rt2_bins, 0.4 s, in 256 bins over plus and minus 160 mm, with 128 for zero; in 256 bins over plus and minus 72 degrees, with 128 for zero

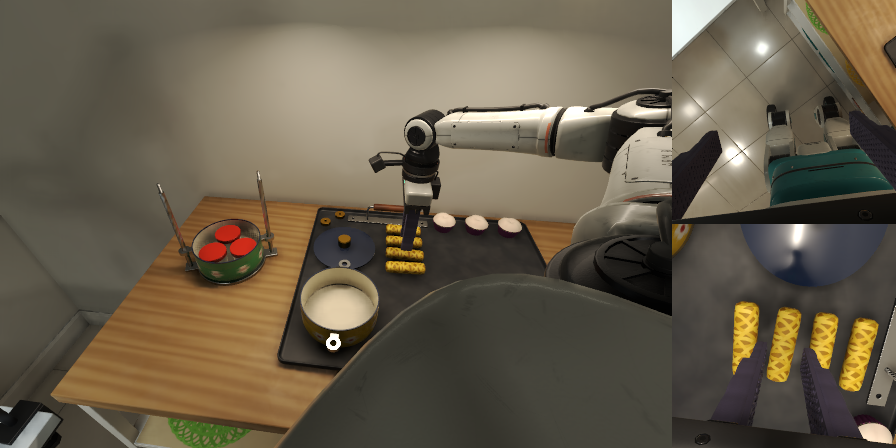R 328 -603 64, 0 0 -100, 50 -87 0, 34. L 333 69 469, 0 0 -100, 0 -100 0, 128. Base. Head -53 39. Camera 122 -68 556, 47 -62 -63, -79 -61 0

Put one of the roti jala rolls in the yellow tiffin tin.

0 127 128 125 128 128 126 186 128 128 128 128 128 128 0 128 128 128 128 128
